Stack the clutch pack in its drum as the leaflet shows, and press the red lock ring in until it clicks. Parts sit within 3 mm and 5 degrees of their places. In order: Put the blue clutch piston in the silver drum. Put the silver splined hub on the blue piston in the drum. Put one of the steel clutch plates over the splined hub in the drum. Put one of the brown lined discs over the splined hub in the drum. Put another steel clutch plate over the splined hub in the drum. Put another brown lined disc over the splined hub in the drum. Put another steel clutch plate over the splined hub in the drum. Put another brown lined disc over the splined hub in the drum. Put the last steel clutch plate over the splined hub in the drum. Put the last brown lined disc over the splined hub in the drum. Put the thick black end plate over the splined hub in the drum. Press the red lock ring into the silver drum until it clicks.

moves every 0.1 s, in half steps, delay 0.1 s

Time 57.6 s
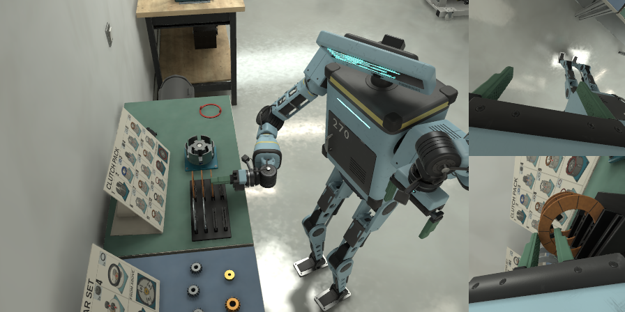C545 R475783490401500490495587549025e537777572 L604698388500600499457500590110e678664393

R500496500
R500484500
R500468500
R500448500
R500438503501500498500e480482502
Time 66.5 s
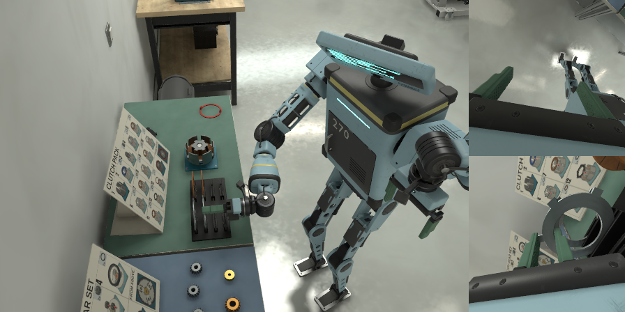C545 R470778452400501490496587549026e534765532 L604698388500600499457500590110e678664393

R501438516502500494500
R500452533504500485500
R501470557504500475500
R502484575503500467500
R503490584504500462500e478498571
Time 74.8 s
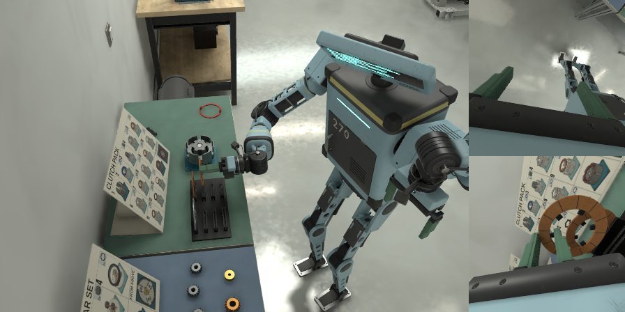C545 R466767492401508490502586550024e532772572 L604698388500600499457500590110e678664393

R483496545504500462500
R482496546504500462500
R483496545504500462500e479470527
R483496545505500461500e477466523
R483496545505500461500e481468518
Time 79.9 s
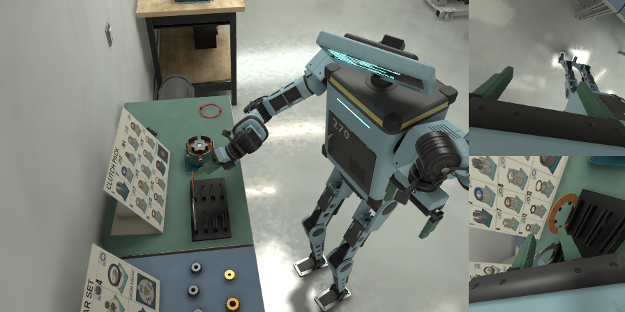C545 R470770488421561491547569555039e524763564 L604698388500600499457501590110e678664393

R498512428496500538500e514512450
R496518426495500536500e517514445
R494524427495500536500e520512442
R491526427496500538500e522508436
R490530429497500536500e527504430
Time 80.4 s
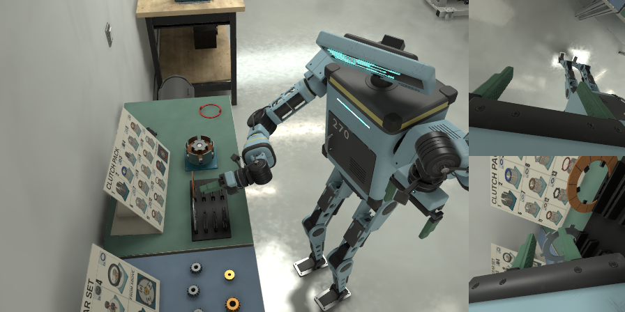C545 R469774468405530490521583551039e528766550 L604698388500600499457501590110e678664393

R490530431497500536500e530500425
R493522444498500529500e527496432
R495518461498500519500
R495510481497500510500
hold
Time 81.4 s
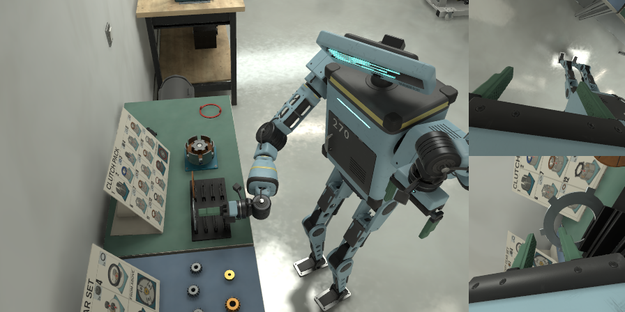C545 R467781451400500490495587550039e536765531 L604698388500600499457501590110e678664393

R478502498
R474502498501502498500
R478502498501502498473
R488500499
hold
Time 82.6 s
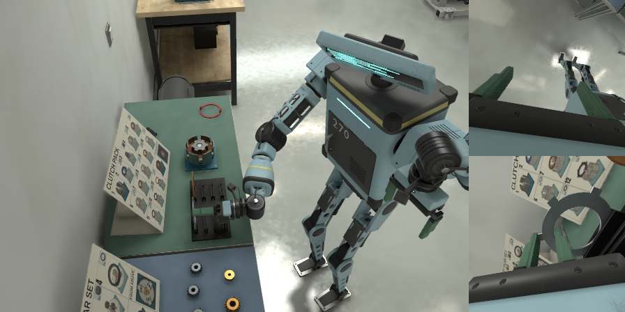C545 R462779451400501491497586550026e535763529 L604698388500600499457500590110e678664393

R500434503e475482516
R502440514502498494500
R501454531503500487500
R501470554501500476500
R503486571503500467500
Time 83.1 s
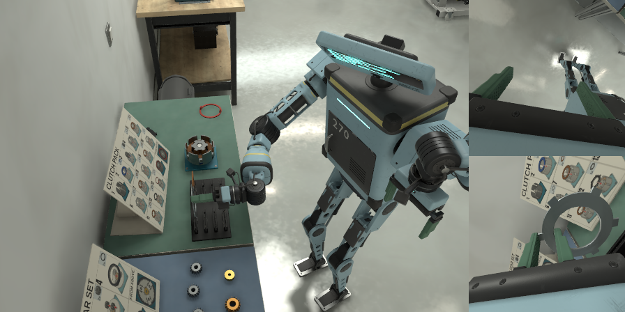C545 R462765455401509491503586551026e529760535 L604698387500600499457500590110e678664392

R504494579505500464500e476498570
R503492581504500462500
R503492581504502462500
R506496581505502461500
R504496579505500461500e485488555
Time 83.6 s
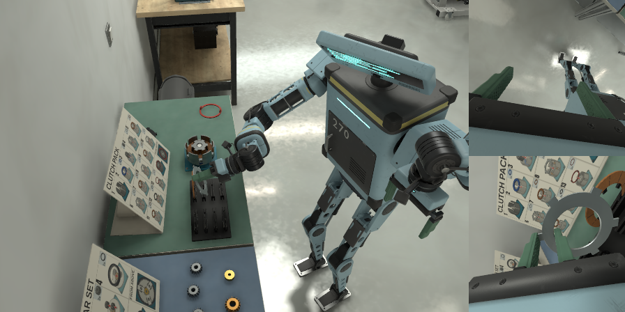C545 R463762477410542492532578553026e523760553 L604698388500600500457500590110e678664393

R503498578505500461500e485484552
R498502577505500461500e489486547
R497510576505502461500e492488542
R494514574504502462500
R490518571504500462500
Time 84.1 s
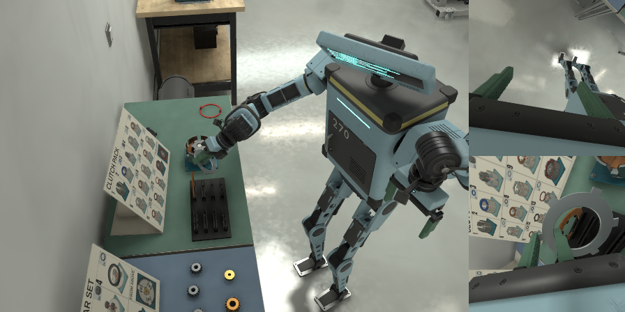C545 R464763497431572494557560556026e520757566 L604698388500600499457500590110e678664392

R486524570505500461500
R484530569505500461500
R481534566504502462500
R480536565504502462500
R475538564505500461500
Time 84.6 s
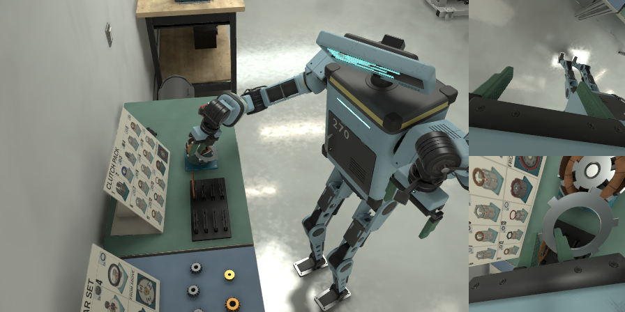C545 R460771516460592496574535557026e520755575 L604698388500600499457500590110e678664393

R475540564507500462500
R475540562505500464500
R476538560504500465500
R481530551503500470500
R487522536503500480500
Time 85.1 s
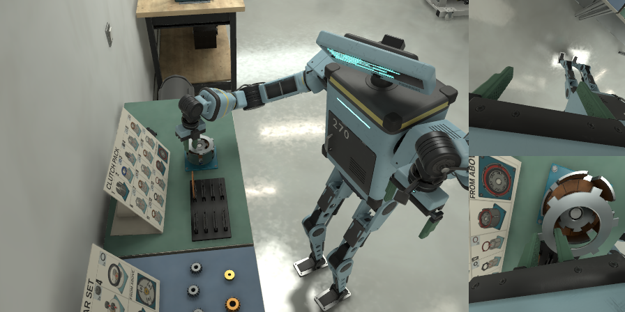C545 R453782532494600500581505559026e517750575 L604698388500600499457501590110e678664393

R494510518503500490500
hold
hold
hold
R500502500498500503500
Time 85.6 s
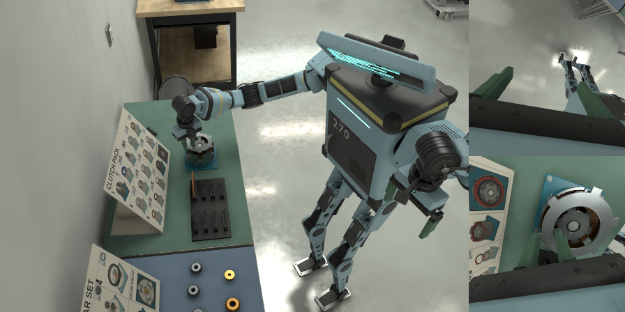C545 R452784536501600501581499559026e516747574 L604698388500600499457500590110e678664393

R500506497495500506500e505508519
R501510498497500508500e505508519
R500510500
R500506500499500502500
R501506498499500502514
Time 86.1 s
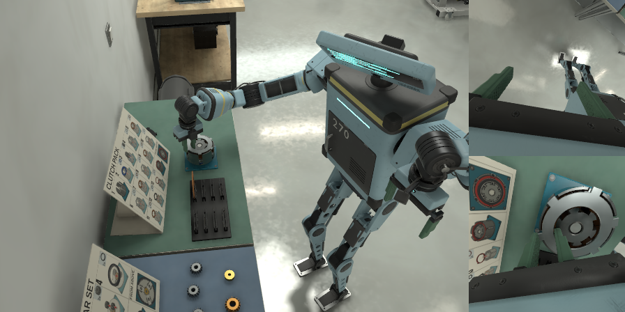C545 R452786535496600499581504559026e517749577 L604697388500600499457500590110e678664393

R500504500500500500510
hold
hold
hold
hold
R505498491499500507504
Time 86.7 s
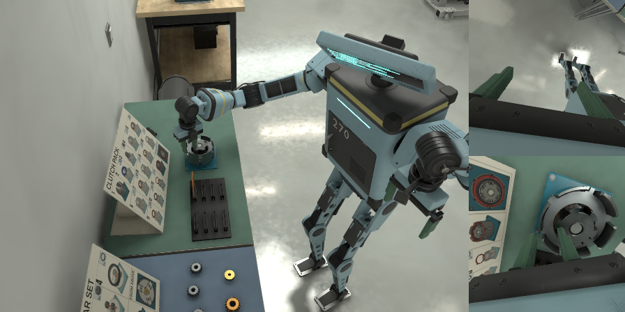C545 R452786535496600498581504559036e517749577 L604698388500600499457500590110e678664393

R508494481498500516500
R513488470498500526500
R515482464497500533500
R518480461495500536500
R519480459495500536500
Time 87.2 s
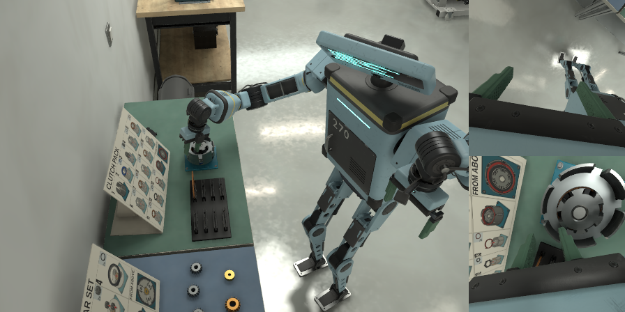C545 R455783529475597497578522558040e520754581 L604698388500600499457500590110e678664393

R518480458495500536500
R518480458496500538500
R519480459497500536500
R519480459497500536500
R518482458496500538500
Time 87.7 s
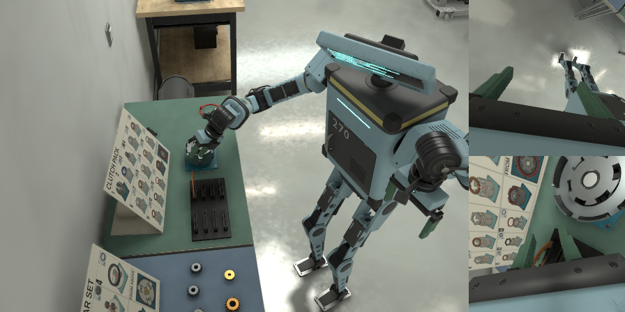C545 R460778518444582494566549557040e525761584 L604698388500600499457500590110e678664393

R516484459495500536500
R513488460495500536500e512516494
R511492460496500538500
R508498461496500538500
R508504461496500538500
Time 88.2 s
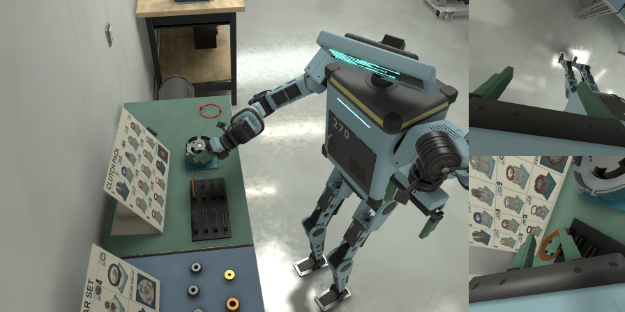C545 R463774508421561491547569555040e529766582 L604698388500600499457500590110e678664393

R504510462496500538500
R501514463496502538500e518524481
R498520463495502536500e517522478
R497522462496500538500e517524475
R498524463496500538500e518524471
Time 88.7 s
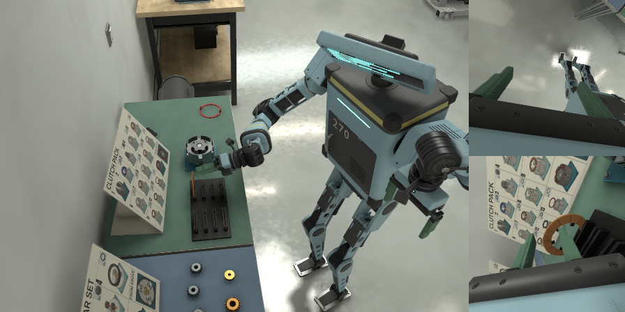C545 R464778496404526491518584551040e534773577 L604698388500600499457501590110e678664393

R500526464496500535500e517520468
R499518472497500530500
R500514480498500522500
R500508490
R500502497500500503500
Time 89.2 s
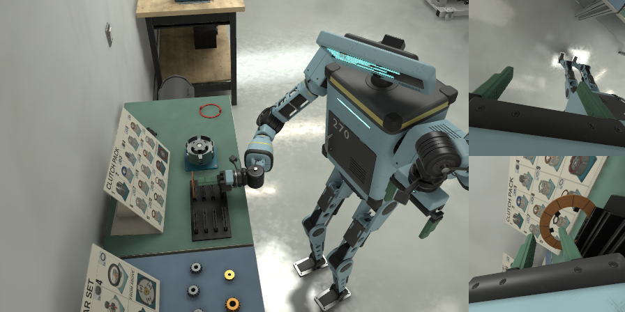C545 R464784489400500490496587550040e538777569 L604698388500600499457501590110e678664393

hold
R500500500
R498500499
R488498499
R476498499
R471500498
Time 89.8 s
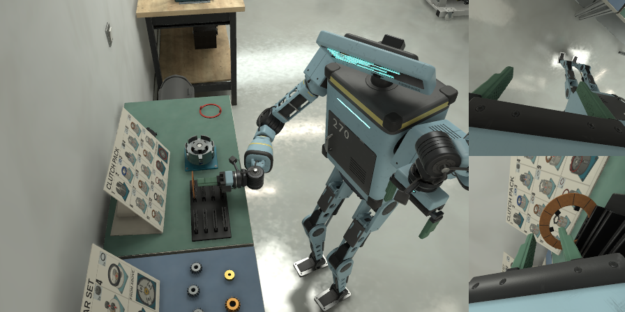C545 R463783489400500490495587550040e537777568 L604698388500600499457500590110e678664393

R477502497500498500473
R487500500
R494498501
hold
hold
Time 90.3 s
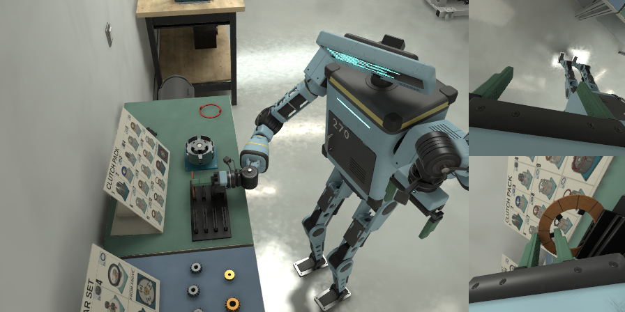C545 R458783488401500490495587550025e536776567 L604698388500600499457500590110e678664393

R500498500
R500496500
R500484500
R500468500
R499448502e485486506
R499436502e479482507
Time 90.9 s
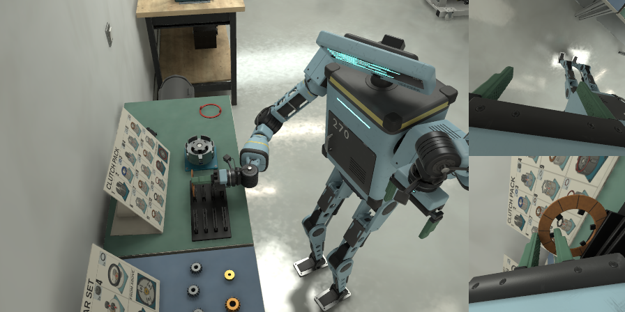C545 R458780488401500490495587550024e535776567 L604698388500600499457500590110e678664393

R498440509501500493500e481482511
R495454519502500484500e485482516
R491470531502500474500e484480523
R491486541503500467500e484480528
R491492544504500462500e482478529
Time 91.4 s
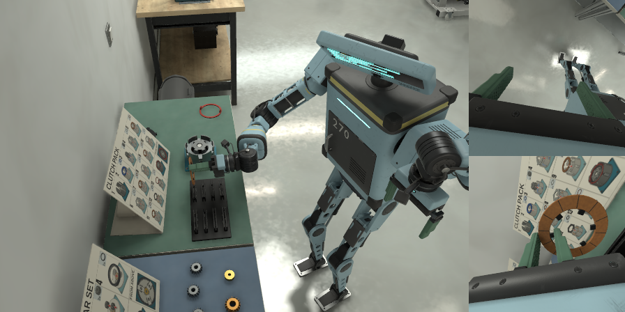C545 R457767491401508490502586550024e531770571 L604698388500600499457500590110e678664393

R490490545505500461500e482474526
R492490547507500462500e482470524
R493492545505500464500e481472521
R494494544504500462500e481472518
R494500544505500461500
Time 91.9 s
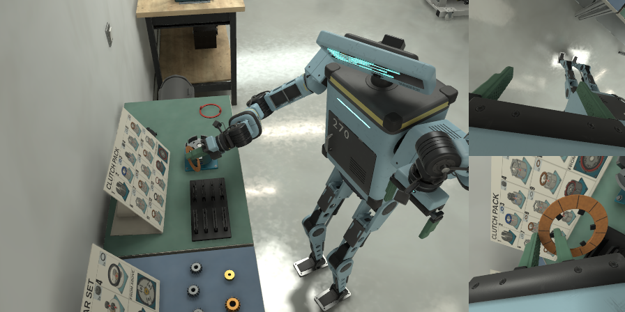C545 R454764504411545491534577554024e526764579 L604698388500600499457500590110e678664393

R494502544504500462500
R495510542505500461500
R495514542505500461500
R497518540504500462500
R499522540504502462500
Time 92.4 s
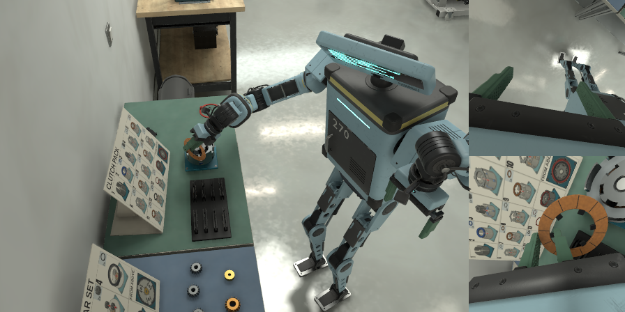C545 R453765515431572493556560556024e522758582 L604698388500600499457500590110e678664393

R499526540505502461500
R499530537505500461500
R500534536504500462500
R500536536505500464500
R500536536505500464500
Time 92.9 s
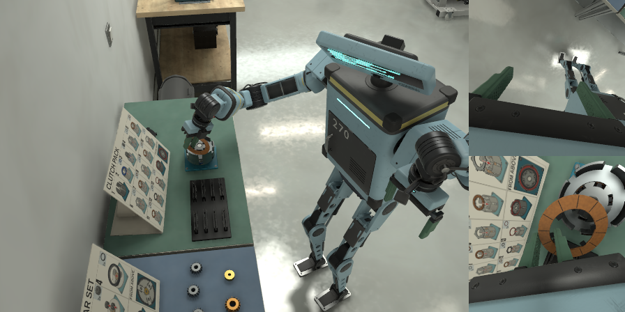C545 R453773526464593496575532558024e520754581 L604698388500600499457500590110e678664393

R500536536504500462500
R501536534504500462500
R502528530503500470500
R501518521503500480500
R500508510503500490500
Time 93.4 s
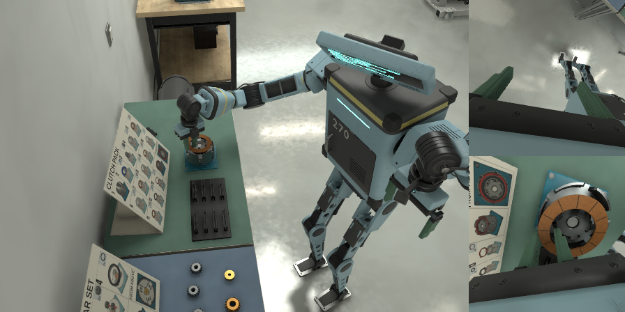C545 R453783535496600499581504559024e517750577 L604698388500600499457501590110e678664393

R500502503
hold
hold
R499504502496502505500
R499510502495502509500e510512526
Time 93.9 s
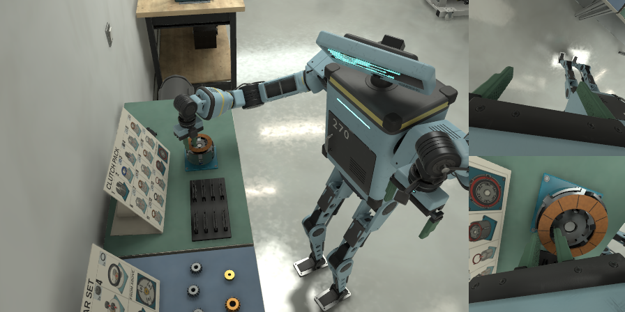C545 R454784536501600500581499559024e516749576 L604698388500600499457500590110e678664393

R502512501497502508500e510508520
R503510500498500503514
R498502499499500502511
hold
hold
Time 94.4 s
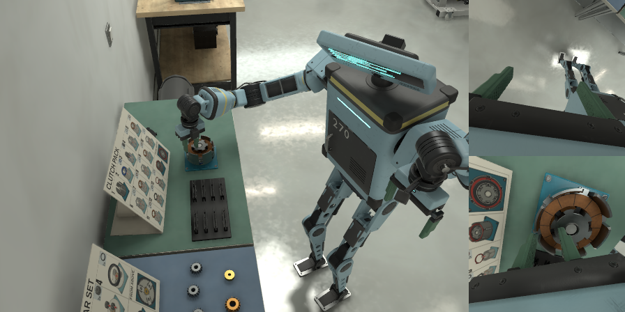C545 R453786537495600497581505558038e518751579 L604697388500600499457500590110e678664393

hold
hold
R499496517
R498490539
R494484566
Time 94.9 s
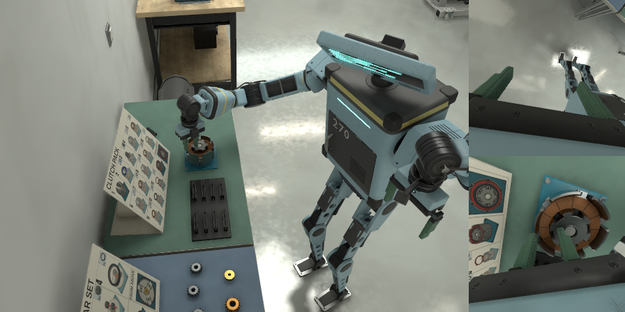C545 R453786539496600498581505558035e518751580 L604698387500600499457500590110e678664393

R491482584
R490480591
R490480594
R490480594
R489482595
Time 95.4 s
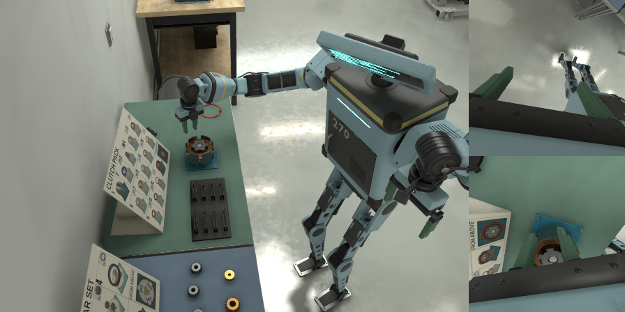C545 R451781562496600497581505558035e520747593 L604698388500600499457500590110e678664393

R489484595
R490486591
R492488572
R495492549
R497496523
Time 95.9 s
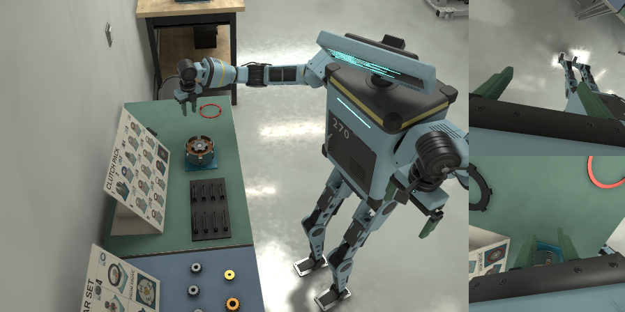C545 R448777585496600497581505558035e523742603 L604698388500600499457500590110e678664393

R499498507
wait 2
B501500500
R500500500 B507497500
B520492500
B534487500
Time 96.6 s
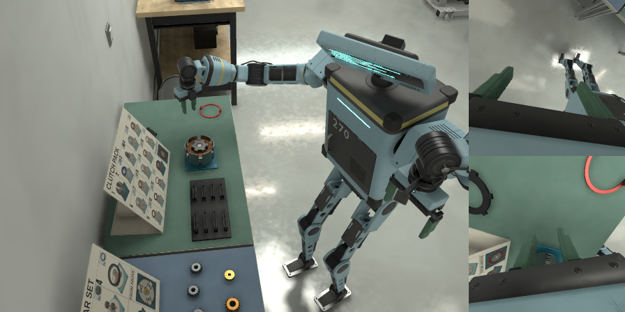C545 R448776586495600497581505558035e522741604 L604698387500600499457500590110e677664392

B546483499
B553480499
B555479499
B553480499
B548483499
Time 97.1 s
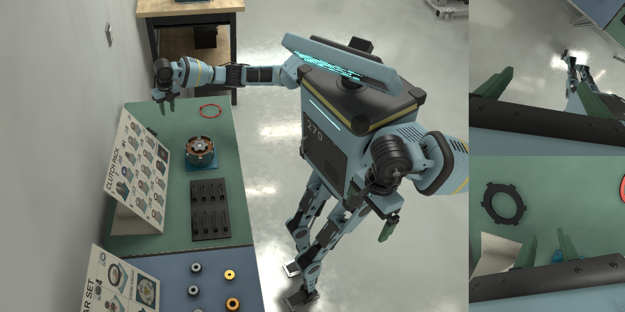C545 R421777584496600497581505558035e497742602 L577698385500600500457500590110e651664390

B539486500
B526490500
R504496501500500500500 B512495500
hold
hold
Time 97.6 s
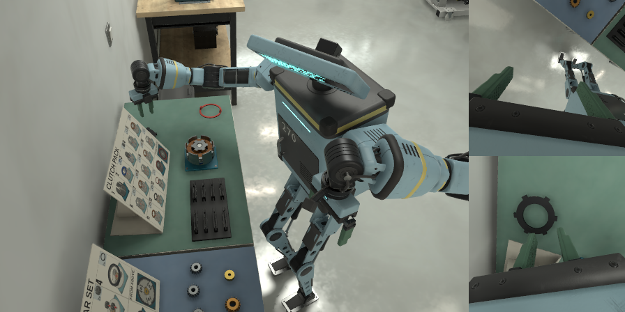C545 R401777583496600497582504558035e477741600 L556698383501600500457501590110e632664388

R506498499
hold
hold
hold
hold
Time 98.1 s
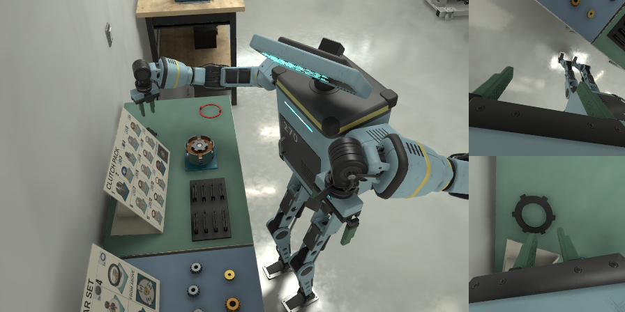C545 R403777583496600497582505558035e478741600 L558698383500600499457501590110e632664388

hold
hold
R496506499500494500504
R494510498500486500500
R494516495501476498500
